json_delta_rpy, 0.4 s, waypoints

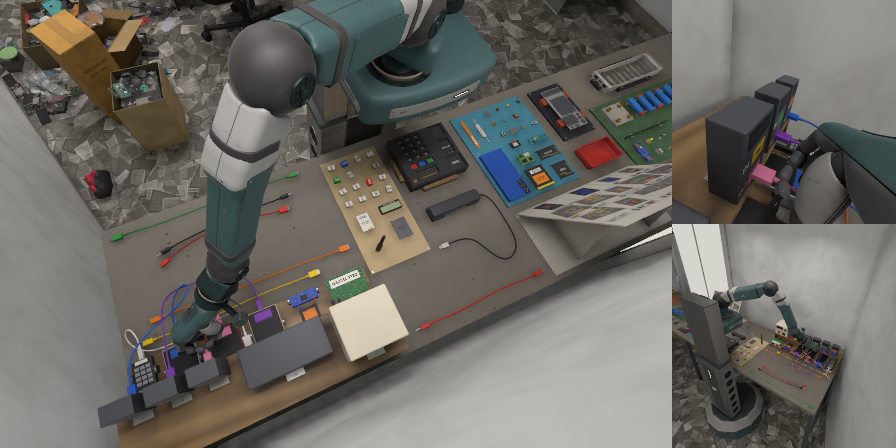R 396 -574 908, 45 -6 -89, -4 -100 4, 0, tips 17 38 106, 19 51 108, 6 44 63. Base. Camera 520 -355 1690, -33 18 -93, 40 92 3

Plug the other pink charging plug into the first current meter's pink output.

{"arm": {"position": {"x": -1.1, "y": 2.1, "z": 0.6}, "rotation": {"roll": -0.1, "pitch": -0.1, "yaw": -0.1}, "grip": 0.13, "thumb": {"thumb_x": 1.0, "thumb_y": -11.2, "thumb_z": 0.4}, "index": {"index_x": -2.2, "index_y": 15.2, "index_z": -0.8}, "middle": {"middle_x": 0.0, "middle_y": -1.0, "middle_z": 7.7}}, "base": {"forward": 0.3, "left": 0.0, "turn_left": 0.1}}
